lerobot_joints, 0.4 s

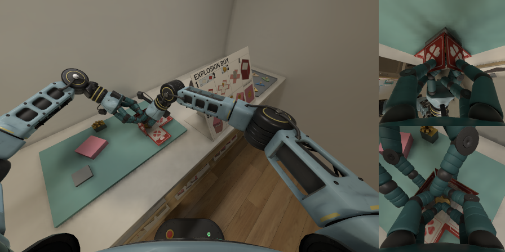R joints 81 -1 -83 62 -87 54 -112, 527 196 864, 10 64 -76, 99 -17 -1, 0, tips 19 -3 130, 19 6 131, -19 5 130, -19 -5 130. L joints 68 60 -61 86 -61 80 23, 517 221 905, 2 -70 -71, 100 3 1, 36, tips 19 34 133, 19 -18 134, -19 -37 134, -19 5 130. Torso joints 583. Base. Camera 131 0 1281, 66 0 -75, 0 -100 0
{"right_j1.pos": 80.6, "right_j2.pos": -1.3, "right_j3.pos": -83.2, "right_j4.pos": 62.4, "right_j5.pos": -87.2, "right_j6.pos": 54.0, "right_j7.pos": -111.6, "right_grip.pos": 0, "right_thumb_x.pos": 18.6, "right_thumb_y.pos": -2.5, "right_thumb_z.pos": 130.1, "right_index_x.pos": 18.6, "right_index_y.pos": 6.5, "right_index_z.pos": 130.7, "right_middle_x.pos": -18.6, "right_middle_y.pos": 4.5, "right_middle_z.pos": 130.0, "right_ring_x.pos": -18.6, "right_ring_y.pos": -4.6, "right_ring_z.pos": 130.0, "left_j1.pos": 67.5, "left_j2.pos": 60.3, "left_j3.pos": -60.9, "left_j4.pos": 86.0, "left_j5.pos": -61.0, "left_j6.pos": 79.9, "left_j7.pos": 22.6, "left_grip.pos": 32, "left_thumb_x.pos": 18.9, "left_thumb_y.pos": 33.6, "left_thumb_z.pos": 133.5, "left_index_x.pos": 18.6, "left_index_y.pos": -18.1, "left_index_z.pos": 133.8, "left_middle_x.pos": -18.6, "left_middle_y.pos": -37.1, "left_middle_z.pos": 133.9, "left_ring_x.pos": -18.6, "left_ring_y.pos": 5.2, "left_ring_z.pos": 129.8, "t1.pos": 583.3, "forward.pos": 0.0, "left.pos": 0.0, "turn_left.pos": 0.0}

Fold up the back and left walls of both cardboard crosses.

{"right_j1.pos": 80.6, "right_j2.pos": -1.6, "right_j3.pos": -84.0, "right_j4.pos": 62.6, "right_j5.pos": -88.3, "right_j6.pos": 53.3, "right_j7.pos": -110.6, "right_grip.pos": 0, "right_thumb_x.pos": 18.6, "right_thumb_y.pos": 22.2, "right_thumb_z.pos": 112.8, "right_index_x.pos": 18.6, "right_index_y.pos": -31.8, "right_index_z.pos": 100.3, "right_middle_x.pos": -18.6, "right_middle_y.pos": -31.4, "right_middle_z.pos": 100.6, "right_ring_x.pos": -18.6, "right_ring_y.pos": 31.4, "right_ring_z.pos": 100.6, "left_j1.pos": 71.6, "left_j2.pos": 61.1, "left_j3.pos": -62.9, "left_j4.pos": 83.4, "left_j5.pos": -68.7, "left_j6.pos": 86.3, "left_j7.pos": 22.6, "left_grip.pos": 80, "left_thumb_x.pos": 18.8, "left_thumb_y.pos": 59.7, "left_thumb_z.pos": 133.8, "left_index_x.pos": 18.6, "left_index_y.pos": -55.1, "left_index_z.pos": 130.7, "left_middle_x.pos": -18.6, "left_middle_y.pos": -58.9, "left_middle_z.pos": 134.2, "left_ring_x.pos": -18.6, "left_ring_y.pos": 50.1, "left_ring_z.pos": 130.7, "t1.pos": 582.8, "forward.pos": 0.0, "left.pos": 0.1, "turn_left.pos": 0.0}
